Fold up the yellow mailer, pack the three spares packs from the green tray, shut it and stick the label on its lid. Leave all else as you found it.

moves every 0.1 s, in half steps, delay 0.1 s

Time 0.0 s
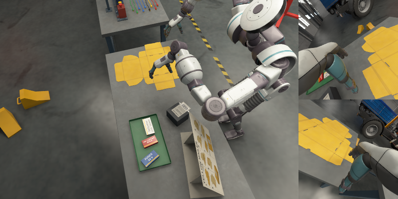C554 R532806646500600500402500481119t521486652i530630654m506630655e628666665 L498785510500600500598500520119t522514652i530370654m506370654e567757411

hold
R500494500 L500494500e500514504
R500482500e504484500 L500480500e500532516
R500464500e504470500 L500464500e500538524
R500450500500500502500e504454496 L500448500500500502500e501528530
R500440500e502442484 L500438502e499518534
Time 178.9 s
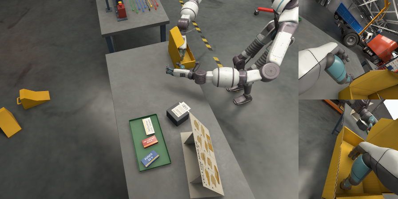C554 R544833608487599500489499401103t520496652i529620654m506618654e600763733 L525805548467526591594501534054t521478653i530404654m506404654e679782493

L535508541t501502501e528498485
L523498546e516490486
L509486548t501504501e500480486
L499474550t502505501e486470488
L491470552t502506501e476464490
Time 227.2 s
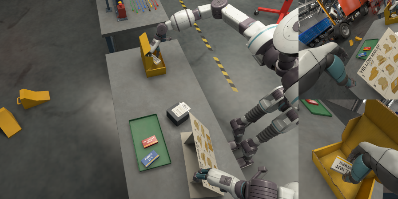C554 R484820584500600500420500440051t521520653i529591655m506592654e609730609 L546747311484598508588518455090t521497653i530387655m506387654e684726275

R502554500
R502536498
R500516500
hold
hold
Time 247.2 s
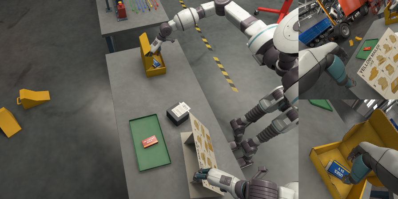C554 R485813584489598515420500440067t521514653i530602655m505601654e615725612 L546747311484598508588518455090t521497653i530387655m506387654e684726275

hold
hold
R540478493500498500500t500497500i500503500m500504500
R582456482500492500500t500493500i500507500m500507500
R605452456500484500500t500492500i500507500m501507500
R601470426500478500500t500495500e564462515
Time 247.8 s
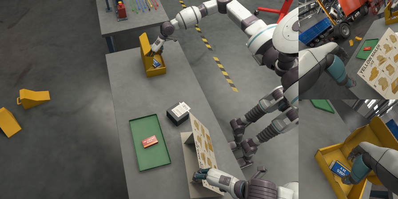C554 R492809583488598515421500439073t521512653i530605655m505605654e622720614 L545747311484598508588517455090t521497653i530387655m506387654e684726275

R578486398500476498500m500502500e540484509
R554492383498474498500i500501500
R537494373498474496500
R525494370498474496500
R490494374498474498500
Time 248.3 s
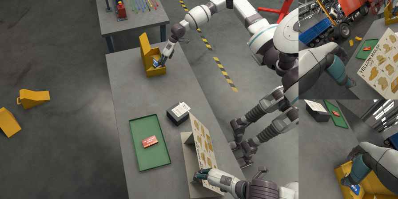C554 R511805558486598513435500424082t521506653i530609655m506609654e630715616 L546747311484598508588518455090t521497653i530387655m506387654e684726275

R452496381498474498500
R428500387498474498500
R422502386498474498500
R438502381500474498500
R458500373500474500500e401548446
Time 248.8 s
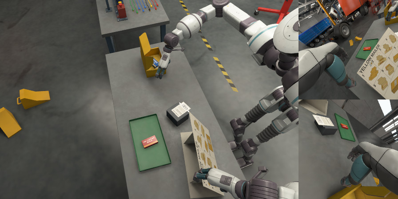C554 R499804528485599508454501411083t521506653i530609655m506609654e608728609 L546747311484598508588517455090t521497653i530387655m506387654e684726275

R473498369500474500500e409540444
R477498370500476500500e411536440
R479502368498476500500e413538434
R477502368498476500500e413536426
R477502368498474500500e414534418
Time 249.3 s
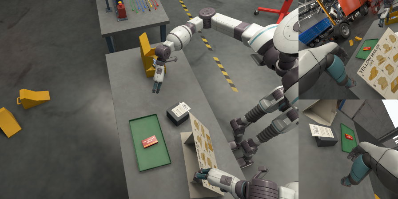C554 R490804491485599504477501403083t521506653i530609655m506609654e579741590 L546747311484598508588517455090t521497653i530387655m506387654e684726275

R477502366500474500500e416534412
R479502366500474500500e418528406
R477500368500476500500e422524400
R477502368500476500500e426522395
R477502368498474500500e430520389
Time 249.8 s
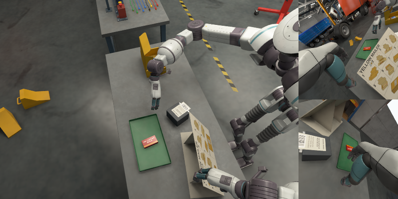C554 R484805461485599501498501400083t521506653i530609655m506609654e562747571 L546747311484598508588517455090t521497653i530387655m506387654e683726275

R479502368498474500500e434516383
R477500368498476500500e440512377
R479500368500476500500e447510371
R479504370500476500500e453508367
R480508378500476500500e463506369
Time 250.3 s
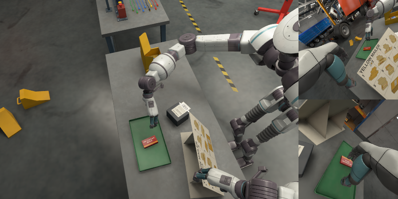C554 R478805427486599497520500402083t521506653i530609655m506609654e545751540 L546747311484598508588517455090t521497653i530387655m506387654e683726275

R482518392498478500500e472508377
R486538420498480502500
R491552450500486502500
R496540478500492502500
hold
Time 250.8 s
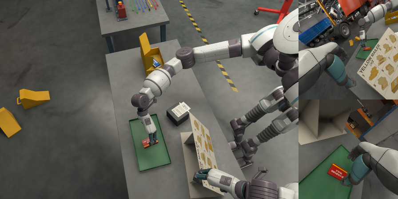C554 R474812403488599495538500408083t521506653i530609655m506609654e539755511 L546747311484598508588517455090t521497653i530387655m506387654e683726275

R500500502
hold
R500504502t500501500i500499500m500499500
R498520506t500504500
R498538510t500501500
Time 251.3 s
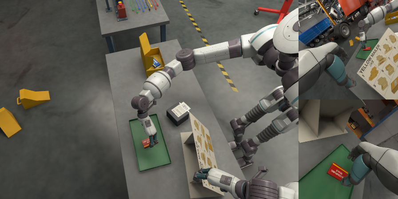C554 R474814402487599494539500408082t521507653i530609655m506609654e540756510 L546747311484598508588518455090t521497653i530387655m506387654e684726275

R500550512
R500548512
R500544508e506514498
R500538502e504510494
R500536498e504512492
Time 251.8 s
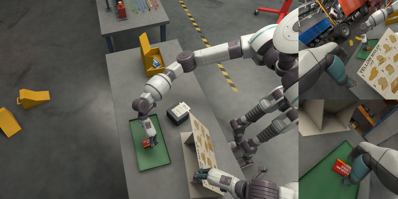C554 R473825405487599494539500408080t521508653i530609655m506609654e541761510 L546747311484598508588518455090t521497653i530387655m506387654e684726275

R500536500
R500524500
hold
hold
hold
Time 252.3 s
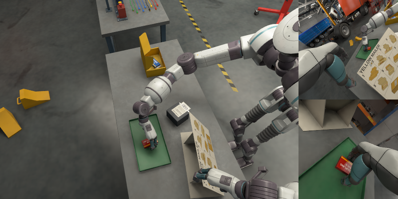C554 R473832404487599494539500408080t521508653i530609655m506609654e542764509 L546747311484598508588518455090t521497653i530387655m506387654e684726275

Rt500503500i500497500m500496500
Rt500505500i500496500m500495500
Rt500505500i500496500m500495500
Rt500505500i500496500m500495500
Rt500504500i500495500m500495500
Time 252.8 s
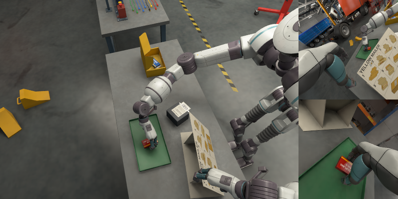C554 R473832404487599494539500408072t521512653i530605655m506604654e542764509 L546747311484598508588518455090t521497653i530387655m506387654e684726275

Rt500504500m500495500
Rt500504500i500495500m500495500
Rt500504500i500495500m500495500
Rt500504500i500495500m500495500
Rt500504500i500495500m500495500
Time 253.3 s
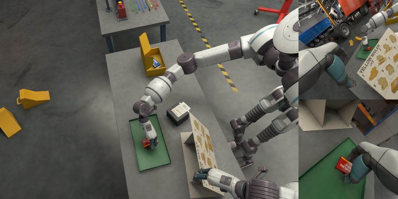C554 R473832404487599494539500408057t522519653i530597655m506595655e542764509 L546747311484598508588518455090t521497653i530387655m506387654e684726275

Rt500504500i500495500m500495500
Rt500499500i500494500m500500499
Rt500506499i500496499m500498499
Rt501521497i500489498m500494499
Rt502534493i500482496m500490498
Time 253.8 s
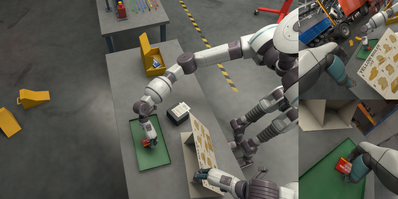C554 R473832404487599494539500408053t521519653i530592655m506593654e542764509 L546747311484598508588518455090t521497653i530387655m506387654e684726275

Rt503535492i500479495m501488497
Rt503536491i500476494m501486496
hold
hold
hold
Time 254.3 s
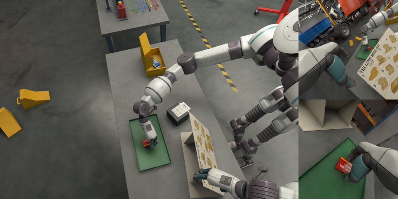C554 R473832404487599494539500408049t521522653i530591654m506592654e542764509 L546747311484598508588518455090t521497653i530387655m506387654e684726275

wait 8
R500486500
R500460500
R498432504500504500500
R500414512500512500500e489458538
R505406528500520498500
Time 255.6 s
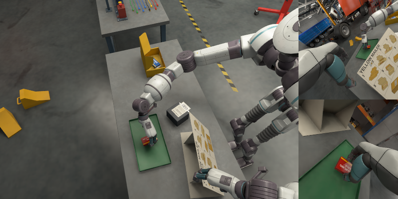C554 R473823405487599495538500407049t521522653i530591654m506592654e541761511 L546747311484598508588518455090t521497653i530387655m506387654e684726275

R509406548500528498500
R513430576500528498500
R516462606500526500500t504536490e528478623
R522488624500524500500e539486633
R523498630498524500500e549490631
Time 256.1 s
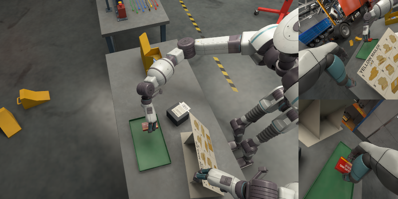C554 R477806423486599498515501401049t522523653i530591655m506592654e543752533 L546747311484598508588518455090t521497653i530387655m506387654e684726275

R523500630500522498500e556492623
R521496630500522498500e560486615
R523500628500522498500e564484609
R523498628500522498500e570480605
R523498630500522498500e572478599
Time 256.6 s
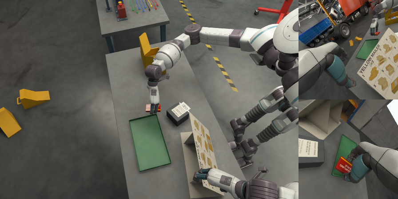C554 R483805456486599501495500400048t522523653i530592655m506592654e558748565 L546747311484598508588518455090t521497653i530387655m506387654e684726275

R523498630500522498500e576476596
R521498630500524500500e578472590
R521498628500524500500e580470582
R523498628500522498500e583468576
R523498628502522498500e585466570
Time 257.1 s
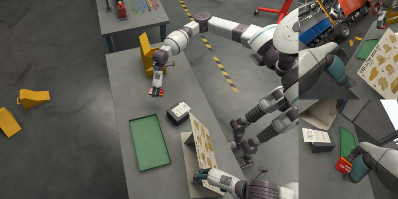C554 R490804492486599503473499404048t522523653i530592655m506592654e582740593 L546747311484598508588518455090t521497653i530387655m506387654e684726275

R523498630502522500500e585462564
R523498628500522500500
R532498627500524498500
R544500619500524498500
R558498615502522500500
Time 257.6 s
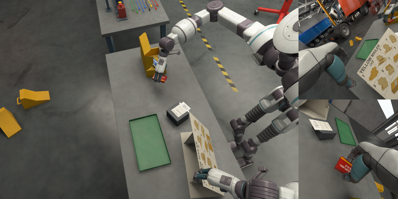C554 R497804522488599506456500410048t522523653i530592655m506592654e600732605 L546747311484598508588518455090t521497653i530387655m506387654e684726275

R568498609502522500500
R562498611500522500500
R544502615500522498500
R516506620500524498500
R490508624500524498500
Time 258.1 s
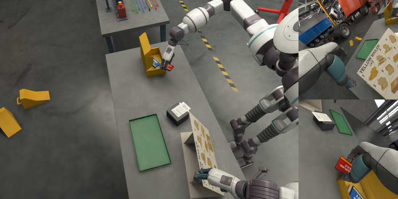C554 R511804551489599508439500421048t522523653i530592655m506592654e625718615 L546747311484598508588518455090t521497653i530387655m506387654e684726275

R470510615500522500500
R456510597502520500500
R446510577502518500500
R439510561502516500500
R433510551502514500500
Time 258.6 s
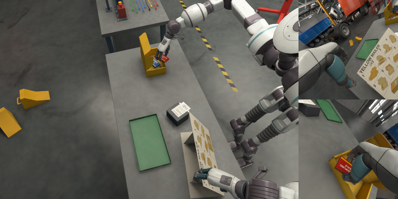C554 R502806576491599510425500433048t522523653i530592655m506592654e628716615 L546747311484598508588518455090t521497653i530387655m506387654e684726275

R431510549502514500500
R447508539500512500500
R474506519
R494500504502502502500
hold
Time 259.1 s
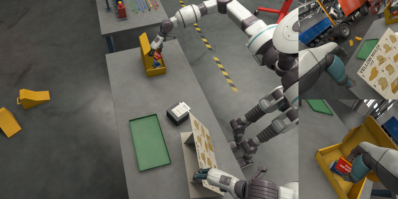C554 R490809586493599510420500440048t522523653i530592655m506592654e619722613 L546747311484598508588517455090t521497653i530387655m506387654e684726275

R500498498
hold
hold
hold
R498500500
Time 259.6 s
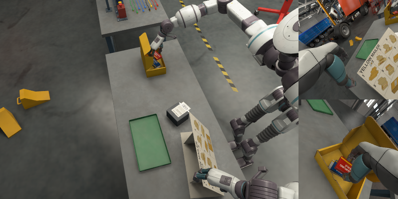C554 R490808585492599511420500440048t522523653i530592655m506592654e619722613 L546747311484598508588518455090t521497653i530387655m506387654e684726275

hold
hold
hold
R484520496
R470542493
R472564493
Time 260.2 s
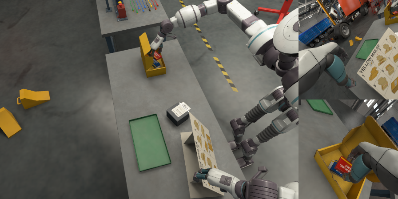C554 R488810585492599511420500440048t522523653i530592655m506592654e616725612 L546747311484598508588518455090t521497653i530387655m506387654e684726275

R484566498
R496554500
R502534500500500502500
hold
R502504500
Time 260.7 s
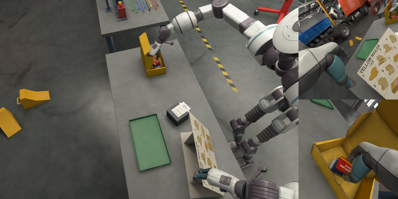C554 R485823585492599511420500440048t522523653i530592655m506592654e612729610 L546747311484598508588518455090t521497653i530387655m506387654e684726275

hold
hold
hold
hold
R502498500
hold
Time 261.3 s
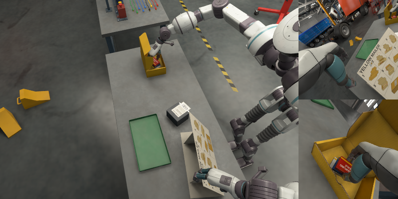C554 R485824584492599511420500440048t522523653i530592655m506592654e612729610 L546747311484598508588518455090t521497653i530387655m506387654e684726275

R502498500
hold
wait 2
Rt502518497i499488498m500493498
Rt499500500i500499500m500499500
Rt500499500i500501500m500501500
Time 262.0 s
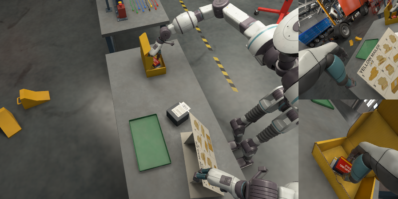C554 R485823584492599511420500440051t522521653i530592655m506592654e612729610 L546747311484598508588518455090t521497653i530387655m506387654e684726275

hold
Rt500501500i500501500m500501500
Ri500501500m500501500
Rt500497500i500505500m500505500
Rt500494500i500509500m500509500
Ri500506500m500506500
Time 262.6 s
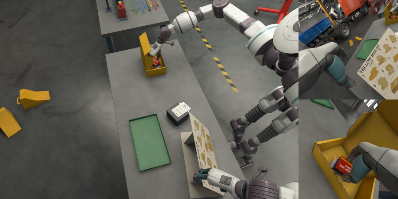C554 R485823584492599511420500440056t522519653i530595655m506595655e612729610 L546747311484598508588518455090t521497653i530387655m506387654e684726275

Rt499498500i500502500m500502500
hold
Ri500499500
Rt500501500
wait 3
R500492500
R500480500
R498464500
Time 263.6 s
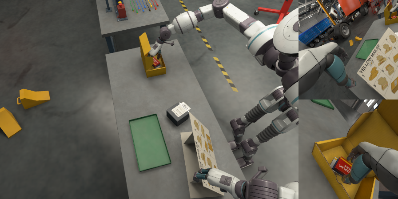C554 R485822584492599511420500440065t521515653i530601655m506601655e613728611 L546747311484598508588518455090t521497653i530387655m506387654e684726275

R500448500
R500450500
R500470500
hold
hold
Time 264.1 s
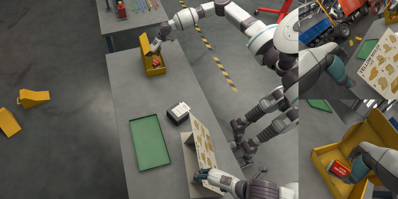C554 R485813584491599511420500440065t521515653i530601655m506601655e615726611 L546747311484598508588518455090t521497653i530387655m506387654e684726275

hold
hold
R542472501
R586448498
R616436486
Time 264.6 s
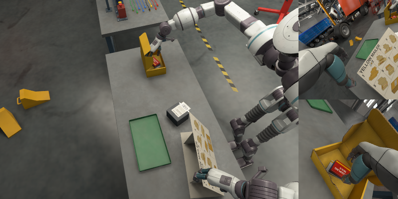C554 R487812584492599511420500440065t521515653i530601655m506601655e617724612 L546747311484598508588517455090t521497653i530387655m506387654e684726275

R617450462
R583468430496494500500
R546484399492490498500
R518492376488486498500
R511492370488486500500
